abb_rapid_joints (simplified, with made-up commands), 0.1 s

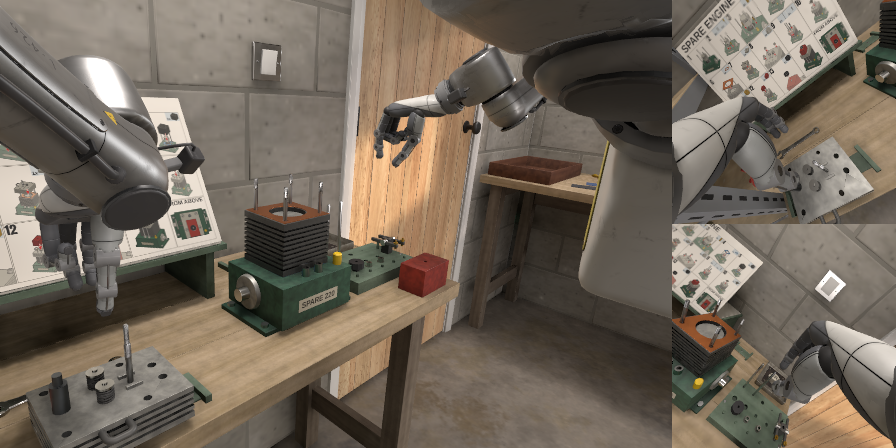R joints 93 83 -112 142 15 -54 103, 569 -219 299, 29 6 -96, 94 17 29, 10, tips 15 32 134, 16 70 135, 7 47 80, -11 43 71. L joints 84 90 -116 131 27 -43 92, 554 353 185, 0 0 -100, -100 3 0, 65, tips 12 -10 134, 25 -92 135, 7 -92 135, -11 -43 72. Torso joints 691. Base. Camera 42 512 422, 64 -71 -29, -73 -68 6
T_ROB_R: MoveAbsJ [92.8,83.3,-111.6,142.1,14.6,-54.3,103.3], v10, fine, tool0;
T_ROB_R: g_MoveTo 10.4;
T_ROB_R: Set_thumb [15.4,31.7,134.4];
T_ROB_R: Set_index [16.5,69.9,135.2];
T_ROB_R: Set_middle [6.8,46.7,80.0];
T_ROB_R: Set_ring [-10.8,43.3,71.1];
T_ROB_L: MoveAbsJ [83.8,89.6,-115.5,131.5,26.6,-42.9,92.0], v10, fine, tool0;
T_ROB_L: g_MoveTo 65.5;
T_ROB_L: Set_thumb [12.0,-10.5,133.6];
T_ROB_L: Set_index [25.3,-92.1,135.3];
T_ROB_L: Set_middle [6.8,-92.2,135.2];
T_ROB_L: Set_ring [-11.1,-43.4,71.6];
Set_torso [690.7];
Set_base [0.0,0.0,0.0];

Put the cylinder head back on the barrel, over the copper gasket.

T_ROB_R: MoveAbsJ [95.2,83.8,-112.1,141.6,19.9,-53.6,100.8], v100, fine, tool0;
T_ROB_R: g_MoveTo 9.9;
T_ROB_R: Set_thumb [15.6,31.6,134.4];
T_ROB_R: Set_index [16.3,69.9,135.2];
T_ROB_R: Set_middle [6.7,46.7,80.1];
T_ROB_R: Set_ring [-11.2,43.3,71.1];
T_ROB_L: MoveAbsJ [79.0,90.2,-116.0,132.0,19.8,-44.8,98.8], v300, fine, tool0;
T_ROB_L: g_MoveTo 65.9;
T_ROB_L: Set_thumb [12.1,-9.7,133.6];
T_ROB_L: Set_index [25.4,-91.8,135.3];
T_ROB_L: Set_middle [6.7,-92.2,135.2];
T_ROB_L: Set_ring [-11.0,-43.3,71.8];
Set_base [0.0,-0.1,0.0];
